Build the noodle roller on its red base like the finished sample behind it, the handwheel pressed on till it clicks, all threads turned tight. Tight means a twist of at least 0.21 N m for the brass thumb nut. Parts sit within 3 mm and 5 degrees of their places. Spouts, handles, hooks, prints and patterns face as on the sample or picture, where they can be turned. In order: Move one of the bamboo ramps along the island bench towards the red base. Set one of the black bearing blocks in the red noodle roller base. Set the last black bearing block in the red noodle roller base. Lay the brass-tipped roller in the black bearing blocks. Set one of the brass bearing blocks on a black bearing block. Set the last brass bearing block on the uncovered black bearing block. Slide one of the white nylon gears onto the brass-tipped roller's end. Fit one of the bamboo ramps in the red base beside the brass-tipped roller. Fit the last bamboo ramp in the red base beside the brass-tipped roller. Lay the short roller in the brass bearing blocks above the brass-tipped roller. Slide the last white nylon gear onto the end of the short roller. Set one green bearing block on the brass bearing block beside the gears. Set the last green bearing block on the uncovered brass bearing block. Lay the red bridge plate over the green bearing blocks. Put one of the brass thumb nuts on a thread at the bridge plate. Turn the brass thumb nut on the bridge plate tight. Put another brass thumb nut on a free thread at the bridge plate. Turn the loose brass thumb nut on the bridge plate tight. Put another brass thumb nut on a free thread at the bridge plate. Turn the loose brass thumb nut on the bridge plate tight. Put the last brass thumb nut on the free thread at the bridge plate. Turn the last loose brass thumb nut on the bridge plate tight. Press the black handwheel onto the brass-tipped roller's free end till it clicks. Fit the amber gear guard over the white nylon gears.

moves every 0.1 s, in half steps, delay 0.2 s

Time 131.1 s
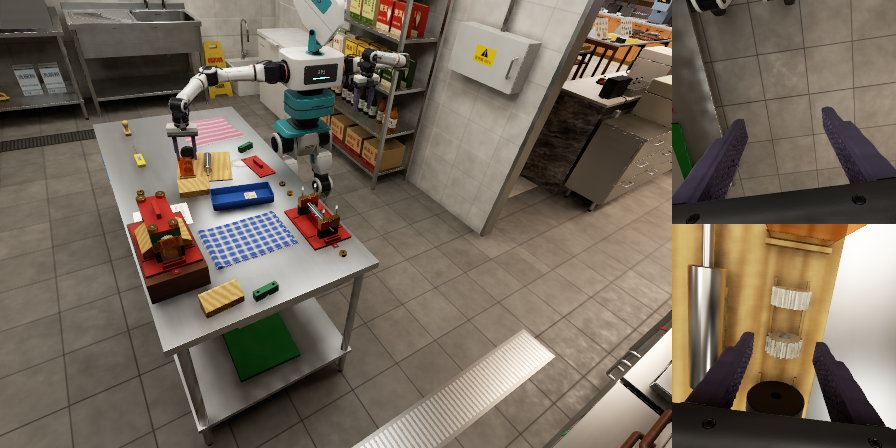C539 R346741648499600500403500476064e363662720 L557687721500600500585500552080e609637773

R500514500
R500504500
hold
R498500501500500500460
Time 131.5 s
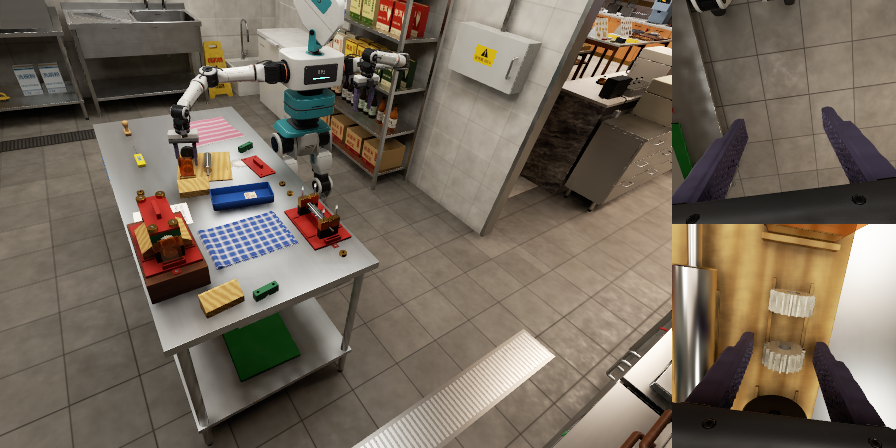C539 R346746648500600500403500475064e364662719 L557687721500600500585500552080e609637773

R498500501500500500460
R500500500500500500460
hold
R500500500500500500460
R500500500500500500490
